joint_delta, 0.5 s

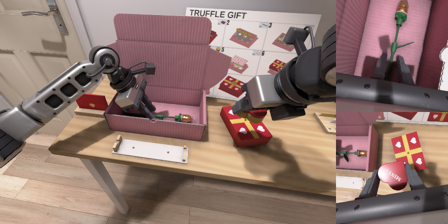R joints 95 50 -83 133 -109 84 68, 412 -128 950, 50 14 -86, 27 -96 0, 53. L joints 48 38 -42 98 -104 87 -47, 479 129 831, 10 -46 -88, -99 -2 -10, 22. Torso joints 322. Base. Head 9 45. Camera 121 13 1198, 70 11 -70, 16 -99 0

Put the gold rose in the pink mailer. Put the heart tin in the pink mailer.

R500484499489497502504490 L577546550555594599558500 E500500
